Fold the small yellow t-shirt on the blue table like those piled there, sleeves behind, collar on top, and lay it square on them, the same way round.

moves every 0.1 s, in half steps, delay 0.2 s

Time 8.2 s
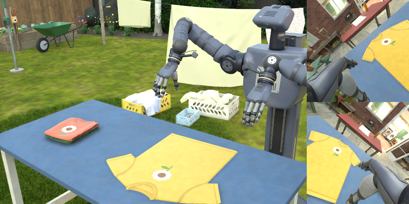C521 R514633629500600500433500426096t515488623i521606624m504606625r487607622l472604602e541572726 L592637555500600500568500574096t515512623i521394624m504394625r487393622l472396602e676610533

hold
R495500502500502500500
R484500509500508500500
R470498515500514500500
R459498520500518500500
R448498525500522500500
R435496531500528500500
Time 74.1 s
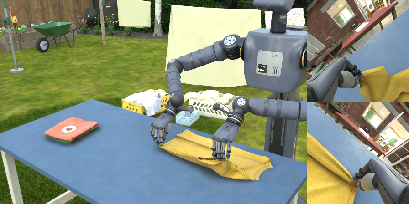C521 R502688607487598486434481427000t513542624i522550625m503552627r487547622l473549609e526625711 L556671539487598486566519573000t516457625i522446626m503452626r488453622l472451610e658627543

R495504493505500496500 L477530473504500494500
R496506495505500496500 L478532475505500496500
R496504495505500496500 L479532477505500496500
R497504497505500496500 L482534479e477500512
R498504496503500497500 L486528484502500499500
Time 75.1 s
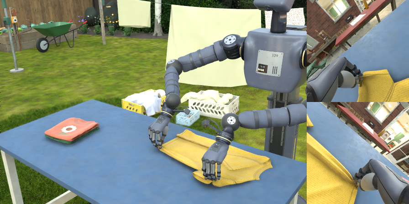C521 R500691605494600494433491426000t513542624i522550625m503552627r487547622l473549609e525625705 L546685529494600494567509574000t516457624i522446626m503452626r488453622l472451610e647629548

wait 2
R501498502498500501500 L504496505
R503496503 L508492508498500501500
R504496505497500503500 L512488512497500503500
R504496505495500504500 L515486515495500504500
R505496507493502505500 L519484518493500505500
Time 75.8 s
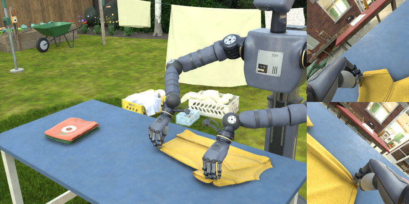C521 R501690605494600493433491426000t513542624i522550625m503552627r487547622l473549609e525625706 L547684530494600493567510574000t516457624i522446626m503452626r488453622l472451610e648629548

R506494508494500507500 L521482523493500505500
R508494509492500508500 L526482526494500507500
R508494509491500508500 L528482529492500508500
R508494509491500508500 L531488530492500508500
R510496509492500508500 L531492530492500508500e527506492
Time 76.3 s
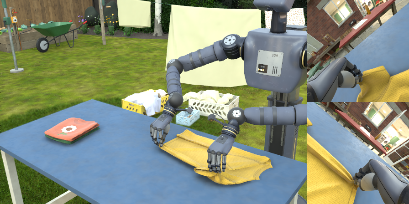C521 R502689607488598487434483427000t513542624i522550625m503552627r487547622l473549609e526625710 L552680535488598487566517573000t516457624i522446626m503452626r488453622l472451610e655630545

R508496509492500508500 L531494530491500508500e525504493
R508496509491500508500 L530494533490500507500
R508496509491500508500 L532496534492500506500
R508496509491500508500 L532498532492500508500
R508498509491500508500 L532498532491500508500
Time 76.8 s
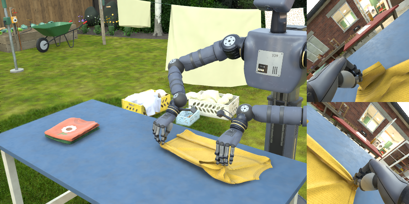C521 R504688609480596479436472429000t513542624i522549625m503552627r487547622l473549609e528627715 L560677543481596479564529571000t516457624i522446626m503452626r488453622l472451610e662632544

R509500511491500508500 L532500532491500508500
R509500511491500508500 L532502532491500508500
R510500509489500509500 L530502533491500508500e517514504
R510500509489500509500e507504512 L530506535491500508500e515514504
R508502509489500509500 L530508533489500509500e515518509
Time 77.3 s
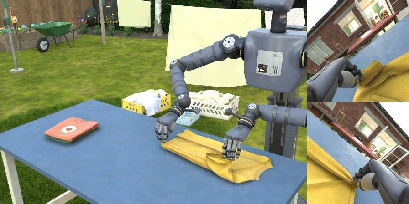C521 R506687612473592471438460432000t513542624i522549625m503552627r487547622l473549609e530628720 L569677552473592471562540568000t516457624i522446626m503452626r488453622l472451610e669637545

R508502509489500509500 L530512533489500509500e516520511
R509502511489500509500 L528512534489500509500
R509502511489500509500 L528514534489500509500
R508504509491500508500 L527514532491500508500
R508504508491500508500 L525516528491500508500
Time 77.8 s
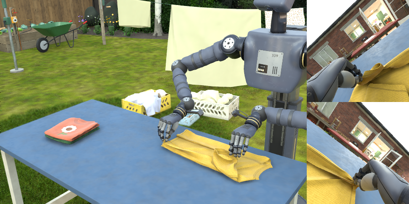C521 R508687614465585462443448437000t513542624i522549625m503552627r487547622l473549609e533630724 L577679561465586462557552563000t516457624i522446626m503452626r488453622l472451610e673642547

R506504508491500508500 L524516524491500508500
R506504508492500508500 L520514520492500508500e506512508
R507502506494500507500 L514512518493500505500
R503502503495500504500 L510510513495500504500
R501502502 L508508509
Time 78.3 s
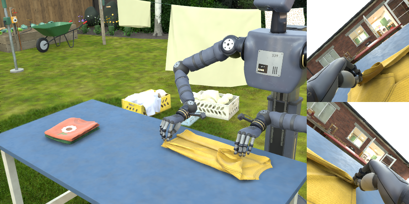C521 R510688616458579454447438442000t513542624i522549625m503552627r487547622l473549609e536633726 L583682568458579455553562558000t516457624i522446626m503452626r488453622l472451610e676648551

R503502501498500501500 L506504504498500501500
hold
hold
hold
hold
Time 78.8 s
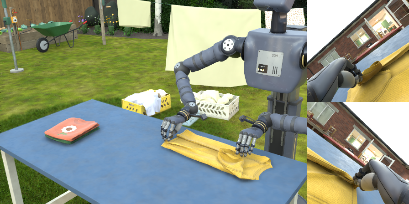C521 R511688617457577452449436443000t513542624i522549625m503552627r487547622l473549609e537634727 L585684570457577452552564557000t516457624i522446626m503452626r488453622l472451610e677649552

R500498500
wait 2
L503502503
R503502501499500503500 L508504508499500503500
R503502501497500503500 L511506510497500503500
R505502502496500502500 L514508511497500503500
R505502502496500502500 L514510511497500503500
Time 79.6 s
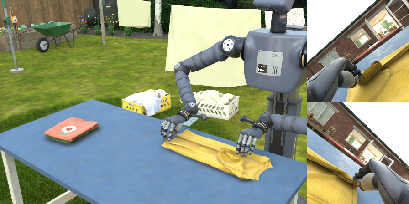C521 R511688617456576452449435444000t513542624i522549625m503552627r487547622l473549609e537634727 L586685571456576452551565556000t516457624i522446626m503452626r488453622l472451610e677650552

R505502502497500503500 L514508511496500502500
R503502501497502503500 L514508511496500502500
R503500501 L510506509
R501500502498500501500
R500500500
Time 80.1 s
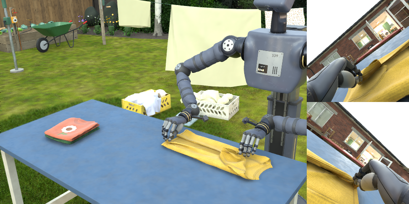C521 R512689617454573450450432446000t513542624i522549625m503552627r487547622l473549609e538635727 L590687574454573450549568554000t516457624i522446626m503452626r488453622l472451610e679652554

L501500502
hold
L500500500
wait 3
R501498502502500499500t509544472 L501498502502500499500t506456472m503513492
R502496504504500498500t507531483i497484492m502492494r500506501l498506501 L503498503504500498500t504469482i498517491m502505495r499494500l499494501
R503496503505500496500t503503496i499507500m501509499r499514501l497516501 L503498503503500497500t500498496i499496499m500488499r499486501l498483501
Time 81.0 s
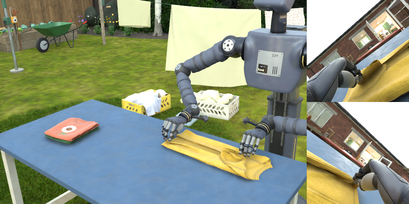C521 R512688617454573450451432446000t513542624i522549625m503552627r487547622l473549609e538636727 L590687574454573450549568554000t516457624i522446626m503452626r488453622l472451610e680653555

R503496503505500496500t502482500i500520500m501522500r500523500l499523500 L503496503503500497500t499521500i499485499m500479500r499477500l500476500
R503496501505500496500t502476501i500523500m500518499r500516499l501517499 L501496502505500496500t498526501i498483499m501481500r500483500e495494493
R503498501505500496500t502475502i498520499m500513499r501509499 L503498501505500496500t499525502i499485499m501484500r501491499l501491499
R503498503503500497500t501489501i499508500m500504499r501506499l501505499 L502496504505500496500t499510500i500493500m501493500r501494499l501496499
R502496504503500497500t500498500i499501500m500501500 L503496503505500496500t500502500i500499500
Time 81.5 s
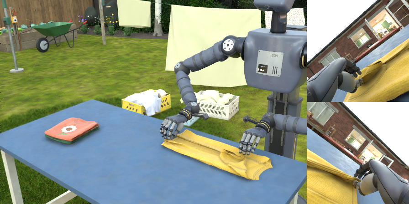C521 R513688618456576453449436443022t515530624i522565626m504569627r487567622l471570610e537634728 L591686575456576452551565557021t516470624i521433625m503434625r487433622l472429610e680652554

R502496504505500496500t500502500i500498500m500499500r500504500 L503496503503500497500t500499500
R503496503505500496500 L503498503503500497500
R504496505507500495500 L504498505507500495500t500499500
R505496507509500492500 L505498507508500492500
R509498511514500487500 L508498509511500491500
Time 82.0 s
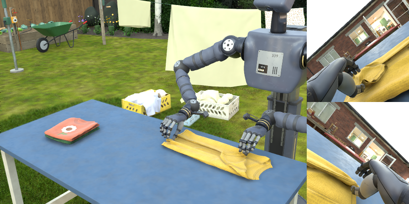C521 R514687619459580456446440441037t515521624i521573625m504573626r488573621l472575609e536632728 L591686576459580455554561559037t515480624i521427625m504427625r488427621l473425609e680651553

R515498515519500483500 L512496512514500487500
R516496517519500483500 L515496513514500487500
R516494517519500483500 L515494513514500487500
R516494517519500483500 L514496516514500487500e496494495
R516492517517500484500 L514494516512500488500
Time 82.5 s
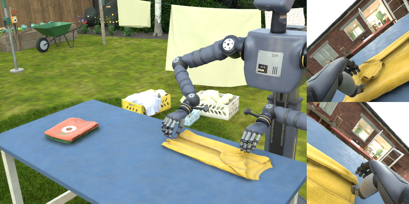C521 R517687622470589467440455434037t515521624i521573625m504572626r487573622l472575609e534626729 L594685579467587464559548565037t515479624i521427625m504427625r488427621l473425609e680651553

R516492517514500487500 L512492517510500489500
R517490519514500487500 L512492517509500492500
R513490514511500491500 L510492513508500492500
R510494509506500493500 L507496510507500495500
R504498505503500497500
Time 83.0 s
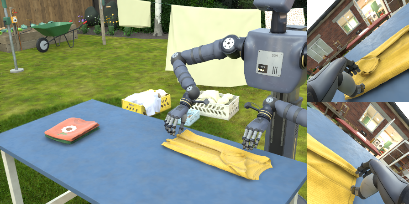C521 R522685628483597482435475429037t515521624i521573625m504572625r487573622l472575609e532620731 L598684583477594475563535570037t515479624i521427625m504427625r488427621l473425609e679651553

hold
L500498500
hold
hold
R497498499500496500500 L496498502499504498500
R495496498502492499500 L492494506501508497500
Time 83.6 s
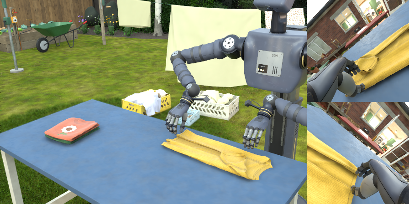C521 R523684629486598485434479428037t515521624i521573625m504572625r487573622l472575609e532619731 L599683585479595477564531570037t515479624i521427625m504427625r488427621l473425609e679651553

R489494496502490499500 L487490510502510499500
R487492495500486500500 L483488516502514499500
R484488494500482500500 L478486519503518497500
R482488495502478499500 L477486521503520497500e478484490
R482488493502474499500 L471484524503522497500
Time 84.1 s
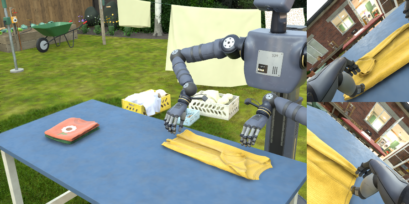C521 R521683628487598484440480423037t515521624i521573625m504572625r487573622l472575609e532616732 L596681587478595480570530565037t515479624i521427625m504427625r488427621l473425609e677650552

R481488491501472497500 L466480528505526496500
R481488491501472497500 L465480530504528494500
R481488491502472499500 L463482531504528494500
R483490492502470499500 L462484532504528494500e464478492
R485492491502468499500 L460486533502528495500
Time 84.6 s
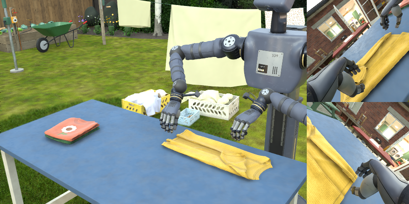C521 R517680626493598483460482410037t515521624i521573625m504572625r487573622l472575609e531611732 L588677595479597487584524549037t515479624i521427625m504427625r488427621l473425609e670646550

R485492491502468499500 L460490533502528495500
R487494490502468499500 L460492533504528494500
R489494490501468502500 L460496533502528495500
R492496491503468501500 L459500536502526495500e460482504
R492498491502466499500 L458500538502526495500e455480507
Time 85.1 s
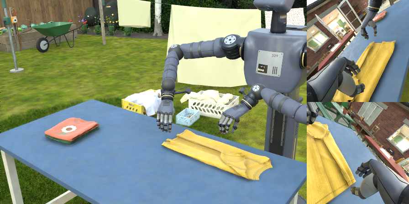C521 R512678624498599484488484402037t515521624i521573625m504572625r487573622l472575609e529609729 L577673604483598495595518525037t515479624i521427625m504427625r488427621l473425609e660641549

R492500492502466499500e490506476 L455500537502528495500
R494502492503466501500 L455502537500528496500
R495500489503466501500 L456500539500526496500
R498500490503464501500 L456502539499526494500
R497502493503464501500 L454502540499526494500
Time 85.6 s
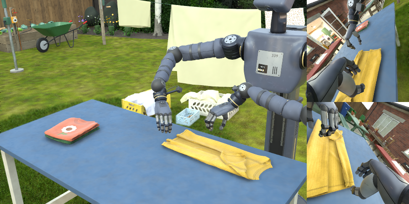C521 R510677621502599486518486403037t515521624i521573625m504572625r487573622l472575609e526611723 L565674614487599500599513500037t515479624i521427625m504427625r488427621l473425609e648636552

R496502491503464501500 L456504539500526496500
R498502490501464502500 L456502539500524496500
R500504491501466502500 L457502536500524496500e453476527
R501504493503468501500 L459504536498524496500
R501504493503474501500 L461506535498522495500
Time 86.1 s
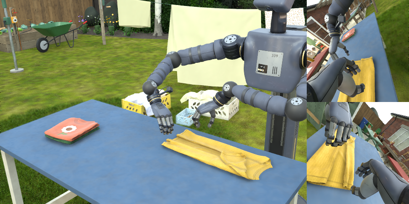C521 R509678619506599489550488414037t515521624i521573625m504572625r487573622l472575609e524616713 L553674625494600502597507476037t515479624i521427625m504427625r488427621l473425609e634631558

R501504493503478501500 L462506534498520495500
R500504496501484502500 L466506532498520495500
R501504497500488500500 L469510529498520495500
R502510499500492500500 L472518525498516495500
R501518497 L475528522498514496500
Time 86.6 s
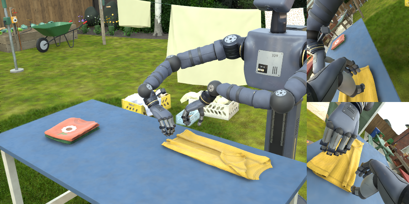C521 R509679617507599492569489428037t515521624i521573625m504572625r487573622l472575609e522619704 L543676635499600500590501456037t515479624i521427625m504427625r488427621l473425609e623626568

R504524498500498500500 L480534520497512497500
R504524498 L485536515497510497500
R502524499502498499500 L488534512498508496500
R502524499 L489530509498506496500
R501524497501498502500 L492522508497504499500
